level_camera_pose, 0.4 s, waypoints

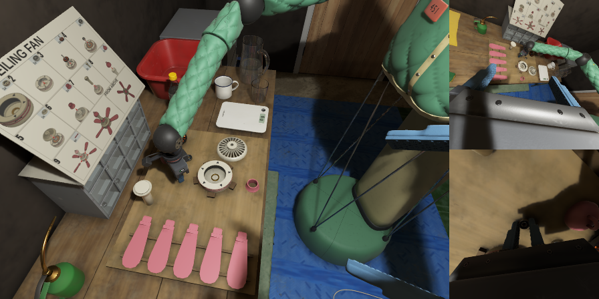R -176 764 503, 0 100 0, -57 0 82, 21. L 135 194 100, -57 60 56, 42 -38 83, 110. Camera 792, -1 77 64, 100 1 0
R456691376500600500443500582021 L534549275443560556542462583110

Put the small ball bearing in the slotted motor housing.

R459683376500600500443500582000
